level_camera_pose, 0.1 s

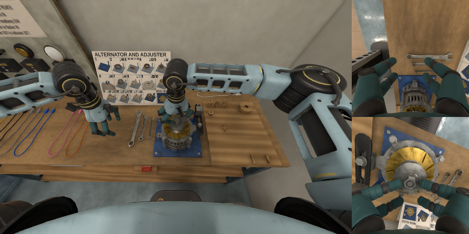R 0 428 292, -1 100 2, -95 0 -32, 27, tips 19 -22 109, 19 22 109, -19 21 109, -19 -20 109. L -258 414 253, 0 100 1, 1 -1 100, 55, tips 19 35 132, 19 -36 131, -19 -35 131, -19 35 131. Base. Head 0 54. Camera 578, 0 81 58, 100 0 0
R500607323499600502405500468027t500500500i500500500m500500500r500500500 L436604313500600501501499600055t500500500i500500500m500500500r500500500 B500500500 E500500

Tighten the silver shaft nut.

R499607323499600501410500456027t500501500 Lt500501500
